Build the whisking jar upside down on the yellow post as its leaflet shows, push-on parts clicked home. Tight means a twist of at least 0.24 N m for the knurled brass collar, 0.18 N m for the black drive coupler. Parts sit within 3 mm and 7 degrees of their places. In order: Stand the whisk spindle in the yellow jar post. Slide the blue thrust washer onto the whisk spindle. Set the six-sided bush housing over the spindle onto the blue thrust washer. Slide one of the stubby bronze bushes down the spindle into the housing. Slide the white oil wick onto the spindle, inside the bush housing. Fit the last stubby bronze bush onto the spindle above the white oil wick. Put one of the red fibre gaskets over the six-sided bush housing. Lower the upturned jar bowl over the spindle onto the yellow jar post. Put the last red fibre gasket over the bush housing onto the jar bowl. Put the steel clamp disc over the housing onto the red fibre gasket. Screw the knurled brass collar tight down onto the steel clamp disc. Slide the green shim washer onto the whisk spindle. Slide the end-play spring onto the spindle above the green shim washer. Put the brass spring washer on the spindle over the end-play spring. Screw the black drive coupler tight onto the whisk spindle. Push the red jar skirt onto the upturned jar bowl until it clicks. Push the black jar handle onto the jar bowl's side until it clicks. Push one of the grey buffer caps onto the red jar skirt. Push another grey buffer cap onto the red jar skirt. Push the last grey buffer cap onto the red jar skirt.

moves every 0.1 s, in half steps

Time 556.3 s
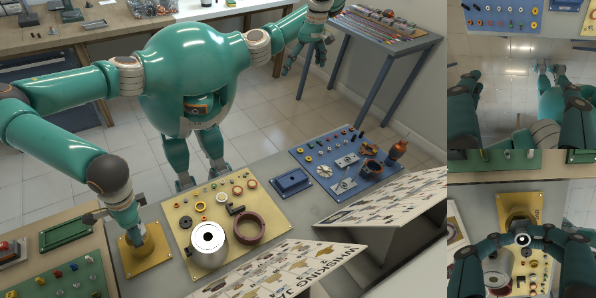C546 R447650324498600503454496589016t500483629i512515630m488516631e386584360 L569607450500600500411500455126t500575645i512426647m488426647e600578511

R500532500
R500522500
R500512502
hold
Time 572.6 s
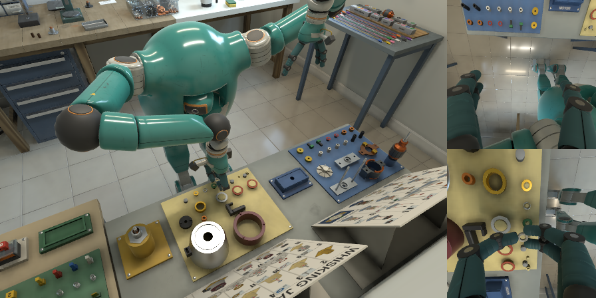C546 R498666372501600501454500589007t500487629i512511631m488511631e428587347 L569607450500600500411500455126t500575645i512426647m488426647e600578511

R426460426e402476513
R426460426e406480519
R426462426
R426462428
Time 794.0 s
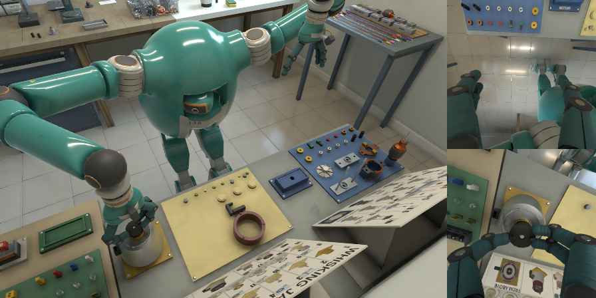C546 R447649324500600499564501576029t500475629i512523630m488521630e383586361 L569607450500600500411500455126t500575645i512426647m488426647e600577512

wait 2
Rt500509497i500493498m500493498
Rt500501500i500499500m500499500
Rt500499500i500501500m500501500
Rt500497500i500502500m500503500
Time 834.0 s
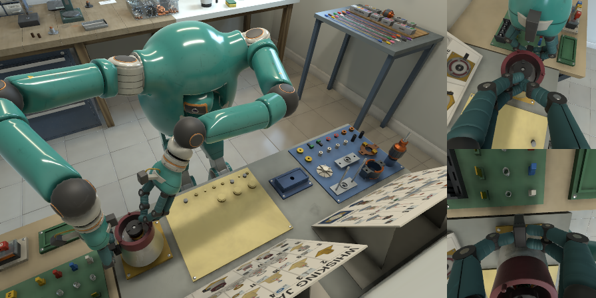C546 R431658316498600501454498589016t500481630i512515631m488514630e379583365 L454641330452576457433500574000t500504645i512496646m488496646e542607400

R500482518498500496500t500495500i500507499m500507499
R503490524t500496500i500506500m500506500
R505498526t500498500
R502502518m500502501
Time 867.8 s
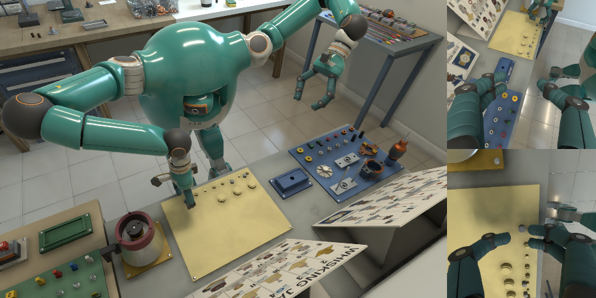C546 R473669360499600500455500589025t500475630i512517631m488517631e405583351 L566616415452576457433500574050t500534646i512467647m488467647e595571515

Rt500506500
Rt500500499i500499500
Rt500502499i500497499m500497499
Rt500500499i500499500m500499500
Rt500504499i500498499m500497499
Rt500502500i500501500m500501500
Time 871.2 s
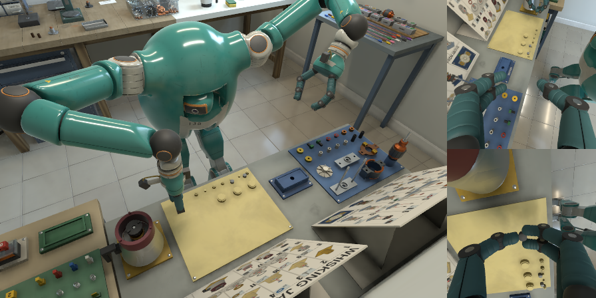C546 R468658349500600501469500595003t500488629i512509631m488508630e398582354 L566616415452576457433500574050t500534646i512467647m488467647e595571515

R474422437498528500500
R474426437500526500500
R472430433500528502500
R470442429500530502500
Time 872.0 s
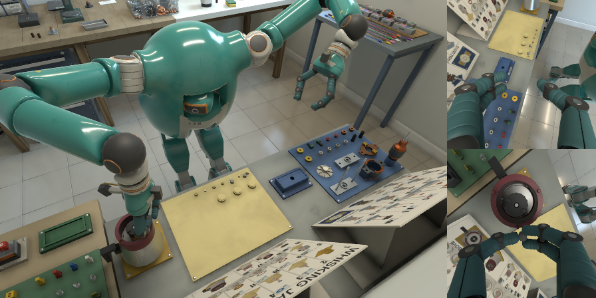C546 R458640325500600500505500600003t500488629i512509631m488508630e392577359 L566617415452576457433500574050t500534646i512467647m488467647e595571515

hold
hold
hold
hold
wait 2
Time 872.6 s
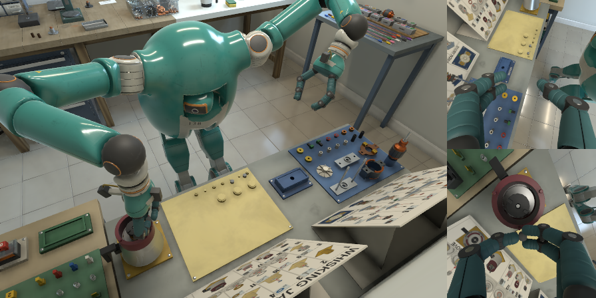C546 R457640325500600500505500600003t500488629i512509631m488508630e392578358 L566616415452576457433500574050t500534646i512467647m488467647e595571515

R500512496498500504500
R500522490498500506500
R500524490498500504500
R500516496498500502500
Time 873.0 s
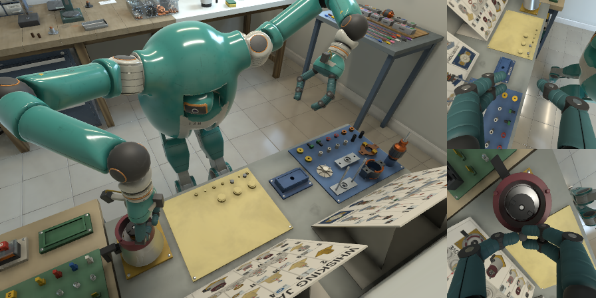C546 R457644323497600498505502600003t500488629i512509631m488508630e394578357 L567617415452576457433500574050t500534646i512467647m488467647e595571515

R500512500
R500512502
Re502498500
R500504500
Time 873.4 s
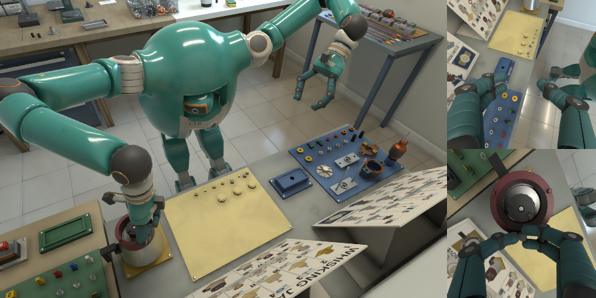C546 R457646323497600498505502600003t500488629i512509631m488508630e394579357 L566617415452576457433500574050t500534646i512467647m488467647e595571515

Rm500499500
hold
hold
Rt500501500i500499500m500499500
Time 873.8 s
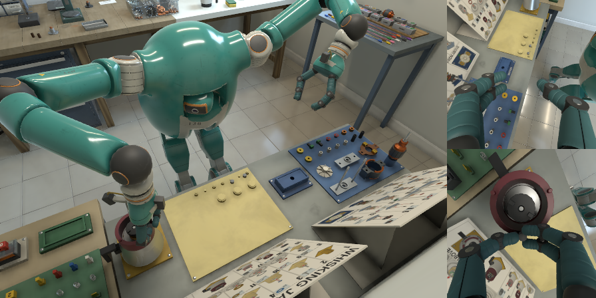C546 R457646323497600498505502600003t500488629i512509630m488508630e394579357 L566616415452576457433500574050t500534646i512467647m488467647e595571515

Rt500499500i500499500m500500499
Rt500498500i500502500m500502500
Rt500497500i500503500m500503500
hold
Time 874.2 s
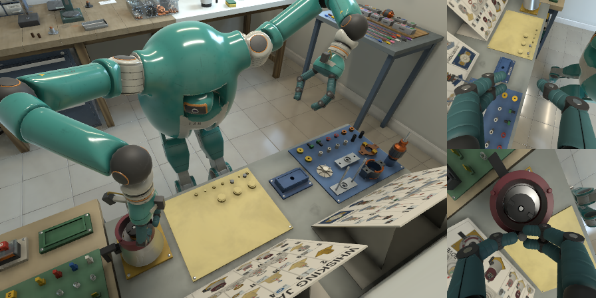C546 R457646323497600498505502600008t500485630i512510631m488510630e394579357 L566616415452576457433500574050t500534646i512467647m488467647e595571515

hold
Rt500501500i500502500m500502500
Rm500502500
R500496498502500498500
R500490494504500494500
R500490494504500494500t500506500i500495500m500495500
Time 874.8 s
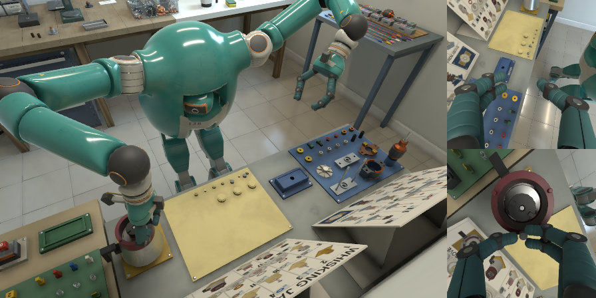C546 R457646323498600499505501600010t500486630i512513631m488512631e393579357 L566616415452576457433500574050t500534646i512467647m488467647e595571515

hold
Ri500495500m500495500
R500500500t500504500i500495500m500495500
R498504500t500499500i500499500m500499500
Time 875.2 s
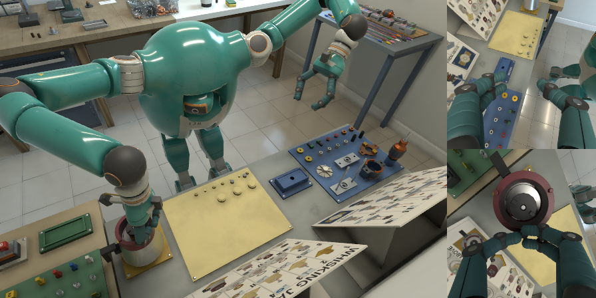C546 R457645322500600500505500600000t500492630i512507631m488507631e393579358 L566616415452576457433500574050t500534646i512467647m488467647e595571515

R498514500t500502498i500498499m500498499
R496524500
R494530500t500503498i500498499m500499500
R490532500i500499500
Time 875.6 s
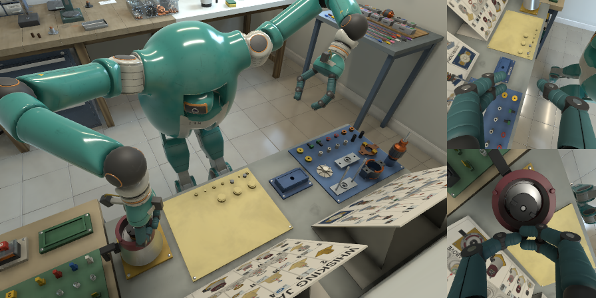C546 R458646322501600499504501600000t500491628i512505628m488505628e393579357 L567616415452576456433500574050t500534646i512467647m488467647e595571515

hold
R490518502
R494502502
R498496500
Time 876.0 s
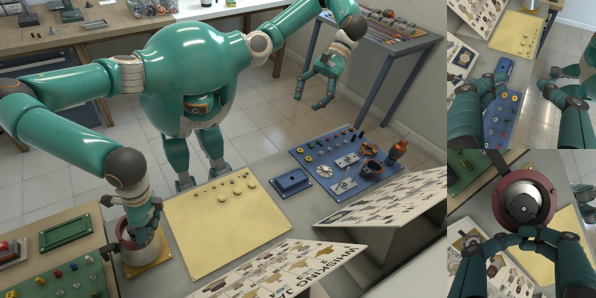C546 R458646322500600500505500600000t500492628i512504628m488503627e393579357 L567617415452576457433500574050t500534646i512467647m488467647e595571515

hold
hold
R500502502
Ri500500501
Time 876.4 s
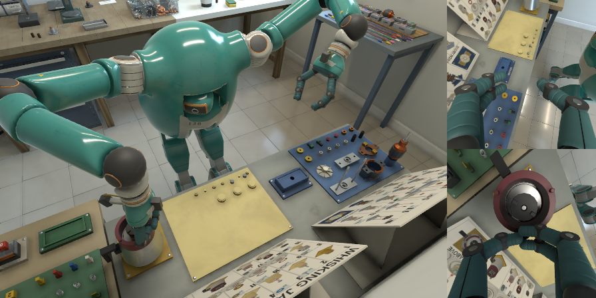C546 R457645322500600500505500600000t500493628i512504628m488504629e393579357 L566616415452576457433500574050t500534646i512467647m488467647e595571515

R498506502t500502499
R498514502t500503499i500499500m500499500
R496520502
R494526502t500501500i500501501m500501501
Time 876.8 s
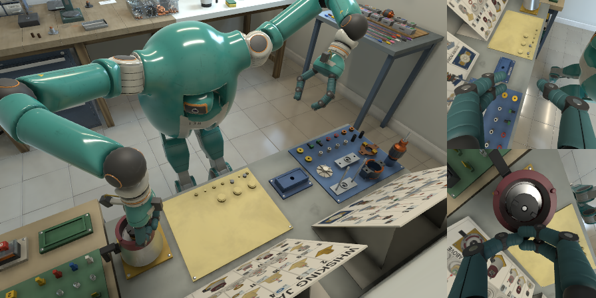C546 R458646322500600500505500600000t500494627i512503628m488502627e393579357 L567616415452576457433500574050t500534646i512467647m488467647e595571515

R490530502
R488534502m500502503
R486536500
Ri500502503
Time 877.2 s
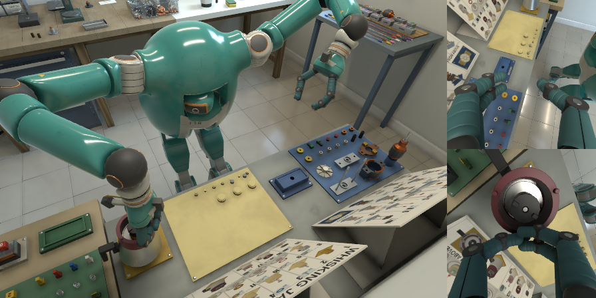C546 R458647322501600499504501600000t500494627i512502626m488502625e393580357 L567617415452576456433500574050t500534646i512467647m488467647e595571515

R486526500
R488516500e502498500
R490506500e502492502
R494496500
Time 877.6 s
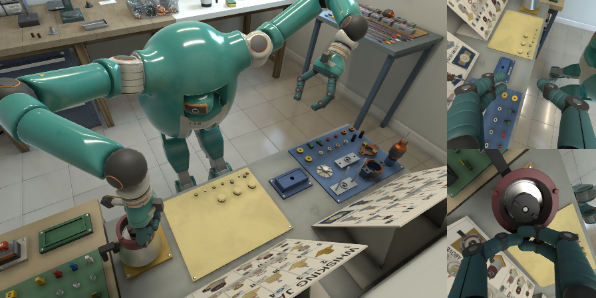C546 R458647322501600500505500600000t500494627i512502627m488502626e393579357 L567617415452576457433500574050t500534646i512467647m488467647e595571515

R496494502
R498496502t500502500
Rt500503499i500499500m500501501
Rm500500501
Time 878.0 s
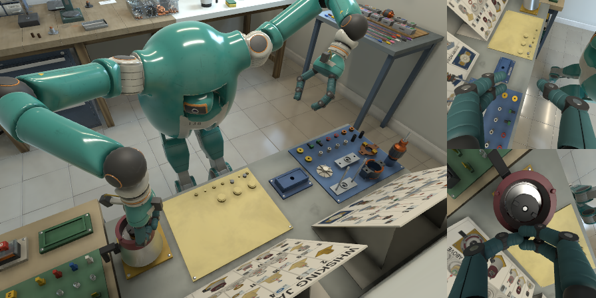C546 R457646322500600500505500600000t500494628i512504629m488503628e393578358 L566616415452576457433500574050t500534646i512467647m488467647e595571515

Rt500503498i500498499
Rt500502499i500499500m500500501
Rt500497500i500504501m500505502
Rt500491501i500510501m500511502
Rt500490501i500511501m500512502
Ri500511502m500513503
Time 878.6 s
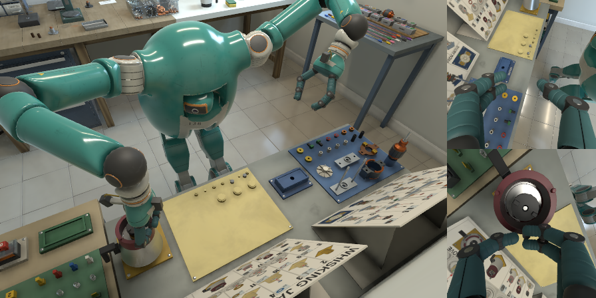C546 R458645322500600500505500600004t500487629i512509629m488508629e393578358 L567616415452576457433500574050t500534646i512467647m488467647e595571515

Ri500509502m500511503
Ri500504501m500506502
Ri500500501m500501500
R502490502t500496500i500502500m500502500
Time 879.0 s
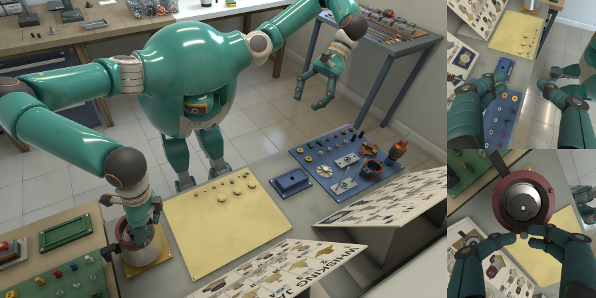C546 R457645322500600500505500600016t500484629i512517631m488517631e393578358 L566616415452576457433500574050t500534646i512467647m488467647e595571515

R506470506t500496500
R523470523500502500500
R545490551
R562514568500502500500m500500499
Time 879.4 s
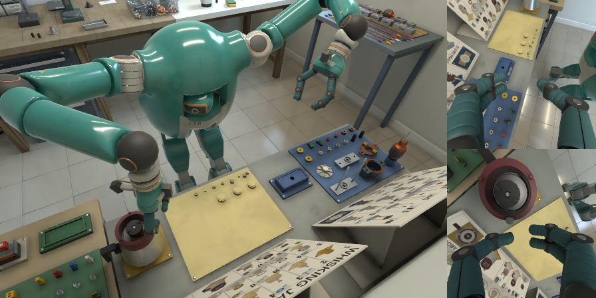C546 R464642330500600500506500600022t500480629i512519631m488519631e395577357 L566616415452576457433500574050t500534646i512467647m488467647e595571515

R566528572500504500500
R564534572e546494485
R564536572502502498500
R564534572500504498500
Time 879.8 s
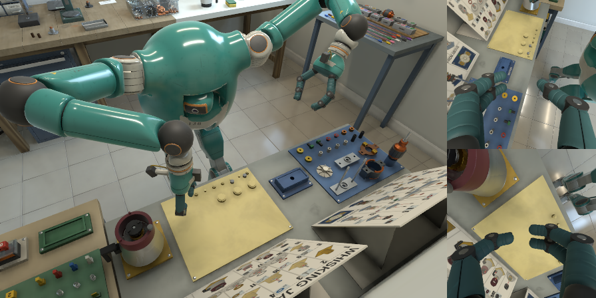C546 R477648343500600500508500600022t500480629i512519631m488519630e405576354 L566617415452576457433500574050t500534646i512467647m488467647e595571515

R564536572500504500500
R566536572
R566536572502502500500e580504488
R564534572500504498500e582502494
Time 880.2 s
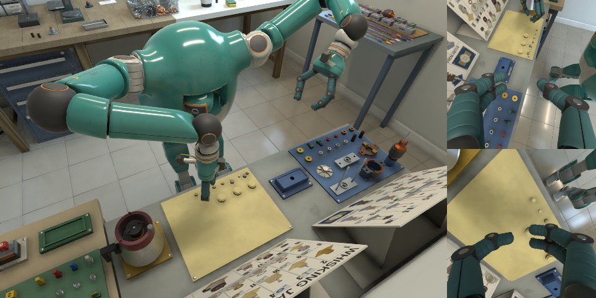C546 R491655359499600500510500599022t500480629i512519631m488519630e421577350 L566616415452576457433500574050t500534646i512467647m488467647e595571515

R564534572500504498500e586506498
R564536572e590510502
R564534570500502500500
R552534559500504500500
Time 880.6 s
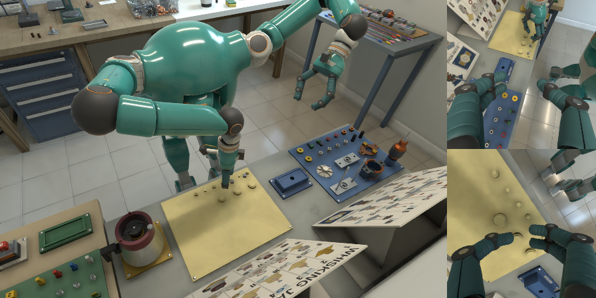C546 R507664376499600500512500599022t500480629i512519631m488519630e440578351 L566616415452576457433500574050t500534646i512467647m488467647e595571515

R531536537
R514530518
R504516506502500498500
hold
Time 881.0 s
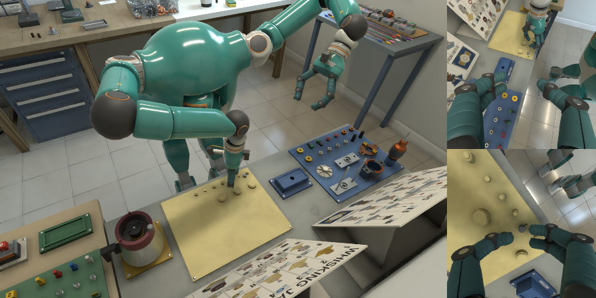C546 R510669379500600500514500599022t500480629i512519631m488519630e448582351 L566617415452576457433500574050t500534646i512467647m488467647e595571515

hold
hold
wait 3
R498514494
R496528490498500500500
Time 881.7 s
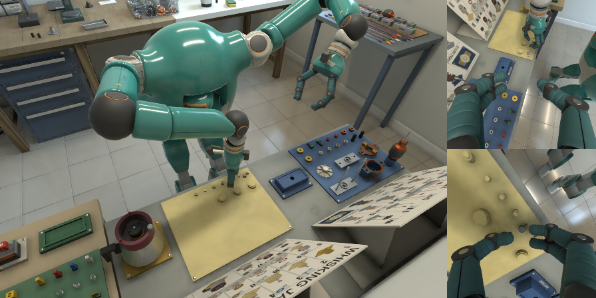C546 R509670379500600501514499599022t500480629i512519631m488519630e447583351 L566616415452576457433500574050t500534646i512467647m488467647e595571515

R496536492
R498532498
R500518500
R500506500
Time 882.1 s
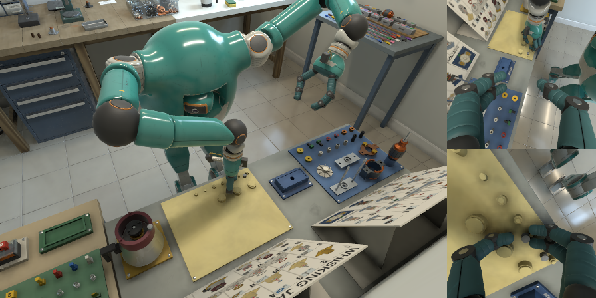C546 R509676378500600500514500599022t500480629i512519631m488519630e448586350 L566616415452576457433500574050t500534646i512467647m488467647e595571515

hold
Ri500501500
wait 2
Rt500505500i500495500m500495500
R500502500
hold
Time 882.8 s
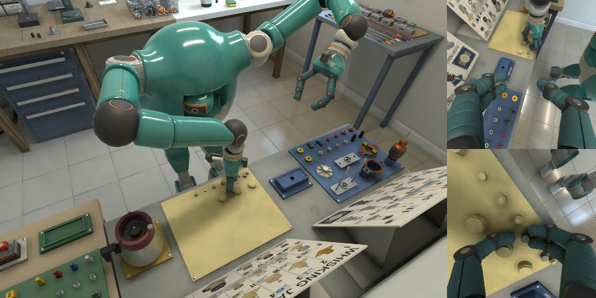C546 R509676378500600500514500599018t500482629i512518630m488517630e448586350 L566616415452576457433500574050t500534646i512467647m488467647e595571515

Rt500503500i500495500m500496500
Rt500503500i500495500m500496500
Rm500496500
Rt500503500i500496500m500496500
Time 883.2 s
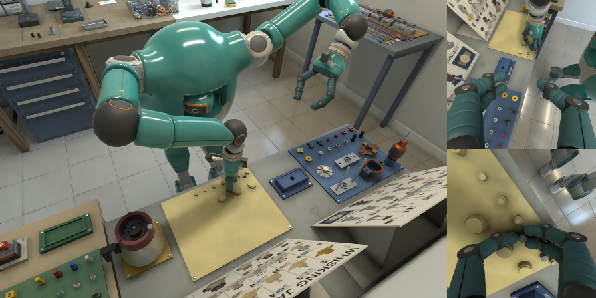C546 R509676378500600500514500599008t500487629i512512630m488512630e448586350 L566616415452576457433500574050t500534646i512467647m488467647e595571515

Rt500501500i500496500m500498500
Rt500498500i500496500m500501500
Ri500496500
Ri500496500 L500500500
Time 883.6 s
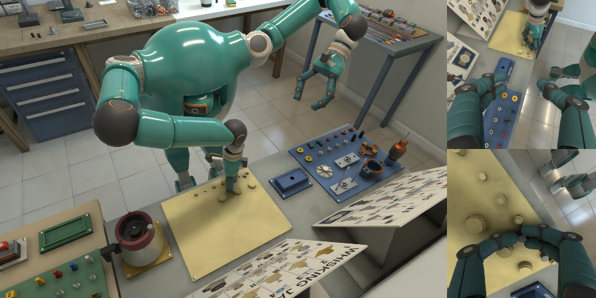C546 R509676378500600500514500599006t500486629i512507630m488511630e448586350 L566616415452576457433500574050t500534646i512467647m488467647e595571515

Rt500502500i500501500m500499500
Ri500501500
hold
R500502500
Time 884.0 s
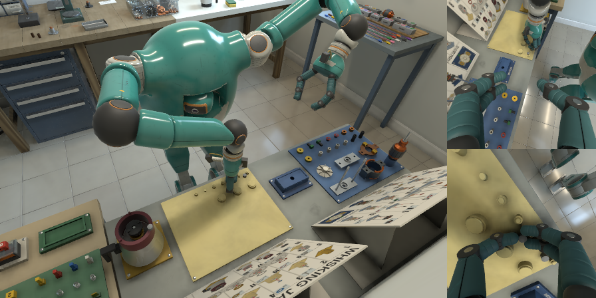C546 R509676378500600500514500599005t500487629i512507630m488511630e448586350 L566616415452576457433500574050t500534646i512467647m488467647e595571515

Rt500501500m500498500
hold
hold
R500494500
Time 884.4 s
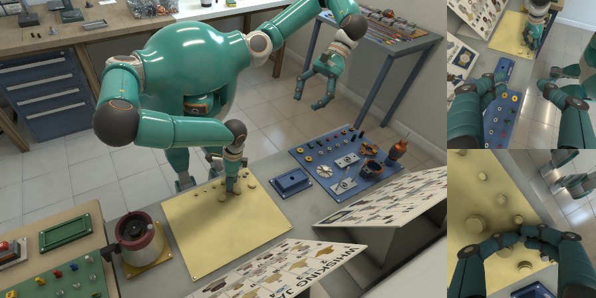C546 R509676378500600500514500599004t500487629i512507630m488511630e448586350 L566616415452576457433500574050t500534646i512467647m488467647e595571515

R498482498500498500500
R488468490500486500500
R471464481500472500500
R449478463500452500500
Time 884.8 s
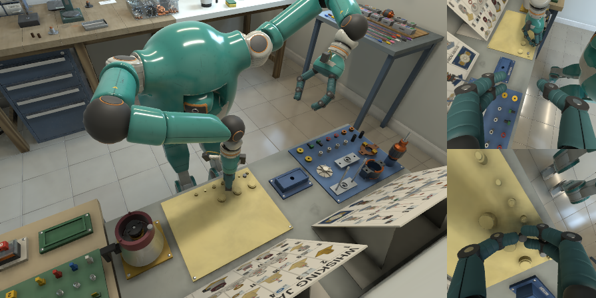C546 R507671376500600500507500600004t500487629i512507630m488511631e443583350 L567617415452576457433500574050t500534646i512467647m488467647e595571515

R429496450500434502500
R418504444502426502500
R418504444502424500500e402502499
R420504444500422500500e404502505
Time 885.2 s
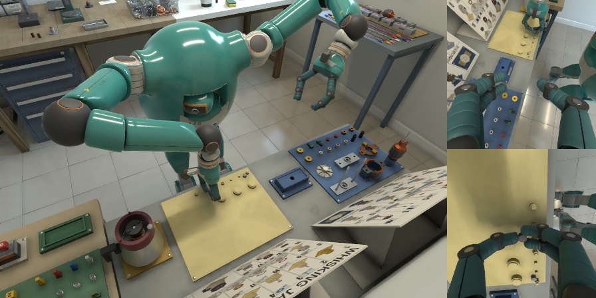C546 R489670365500600500453500589004t500487629i512507630m488511631e423584348 L566616415452576457433500574050t500534646i512467647m488467647e595570515

R423500446500424500500e410498512
R425482448500428502500
R429460450500432502500
R437438454500438500500
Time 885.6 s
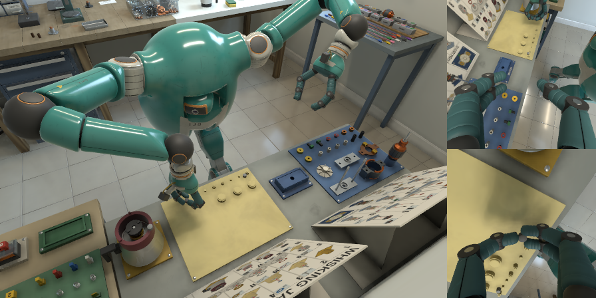C546 R475668355500600500418500558004t500487629i512507630m488511631e403583352 L566617415452576457433500574050t500534646i512467647m488467647e594571515

R441426458500444500500
R447418459500446502500
R445418461500446502500
R443426460500444502500e449484533
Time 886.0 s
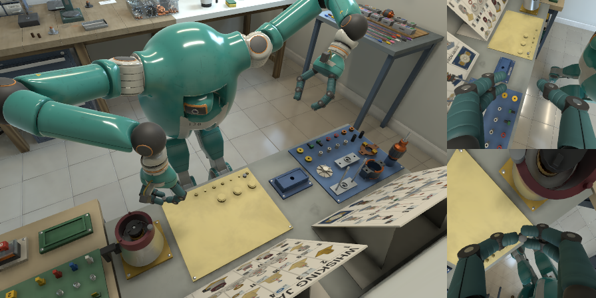C546 R461650345500600500401500515004t500487629i512507630m488511631e389579360 L566616415452576457433500574050t500534646i512467647m488467647e595571515

R437434454500440502500e451488533
R431452450502434502500
R429472450502432502500
R445496461500446500500
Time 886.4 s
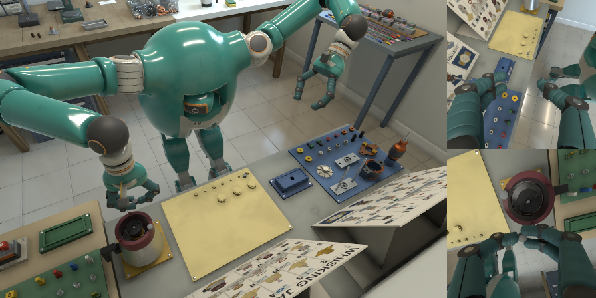C546 R448639336500600500403500475004t500487629i512507630m488511631e379579366 L566617415452576457433500574050t500534646i512467647m488467647e595571515

R467514477500466500500
R486514490500484502500
hold
hold
